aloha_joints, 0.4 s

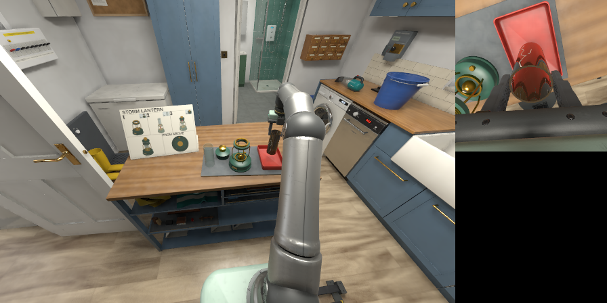R joints 17 44 0 56 0 80 -1, 665 -189 201, -1 0 -100, -27 -96 0, 55. Torso joints 537. Camera 16 141 676, 74 -8 -66, -10 -99 0
[0.293, 0.776, 0.000, 0.974, 0.000, 1.397, -0.016, 0.50, 0.537]

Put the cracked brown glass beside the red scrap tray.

[0.294, 0.780, 0.000, 0.993, 0.000, 1.374, -0.017, 0.41, 0.537]
